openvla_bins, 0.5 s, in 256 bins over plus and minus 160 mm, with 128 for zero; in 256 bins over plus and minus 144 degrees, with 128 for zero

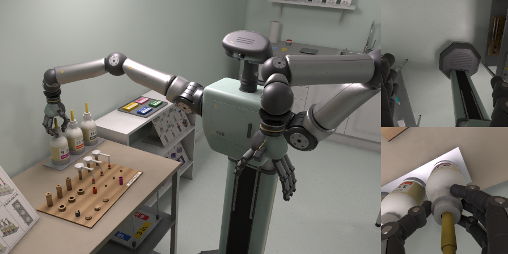R -632 17 1631, -5 90 44, -71 28 -65, 35, tips 0 -24 144, 23 16 145, 0 29 147, -23 18 145. L 194 142 914, -5 90 44, -83 -28 49, 126, tips 0 76 145, 23 -74 147, 0 -74 147, -23 -74 147. Base. Camera 940, 5 -90 -44

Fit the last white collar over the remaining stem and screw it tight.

128 129 128 126 164 145 45 128 114 133 128 130 129 128 141 132 128 132 130 128 128 128 128 128 128 255 128 128 128 128 128 128 128 128 128 128 128 128 128 128 128
